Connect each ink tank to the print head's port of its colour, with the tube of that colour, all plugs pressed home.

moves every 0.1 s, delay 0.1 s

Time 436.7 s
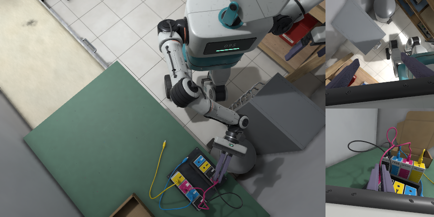C575 R557735235464521409408506538007e521681312 L647701359500600500401500488128e682650424

R500503500502500500500e501494502
R500502500e502497501
Re500499500
hold
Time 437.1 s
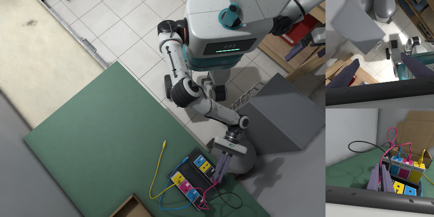C575 R557735235464521409408505538007e522679313 L647701359500600500401500488128e682650424

hold
R500502500501500500513
hold
hold
hold
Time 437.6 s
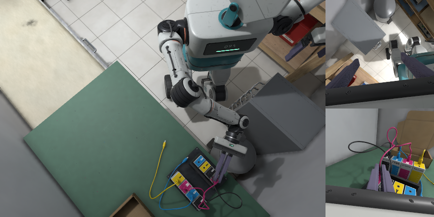C575 R557736235464522410408505538020e522679313 L647701359500600500401500488128e682650424

R501499502
R504497510
R506493520
R504486529503499499500
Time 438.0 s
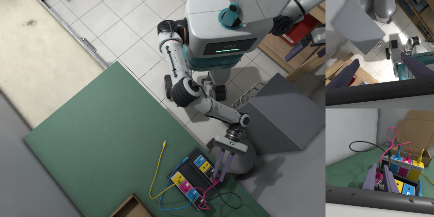C575 R559734239464522409408505538020e522678313 L647701359500600500401500488128e682650424

R497479534508499498500
R483481530515499496500
R472487523521499493503
R467494519525498491500
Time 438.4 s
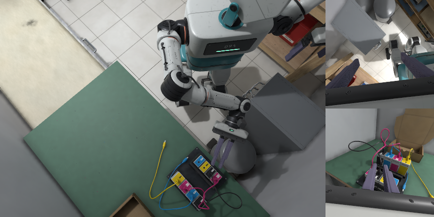C575 R555727251467539414407503537020e513669315 L647701359500600500401500488128e682650424

R465500517527498490500
R465503515529498491500
R465504515529498491500e449503516
R465506515529497490500e456507516
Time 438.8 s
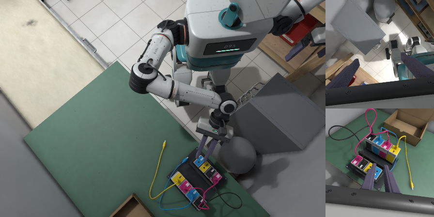C575 R539727259478575437406501535023e486665321 L647701359500600500401500488128e682650424

R465507515529497490500e464513512
R465510515530497491500
R465513515530497492500
R467518514530496492500
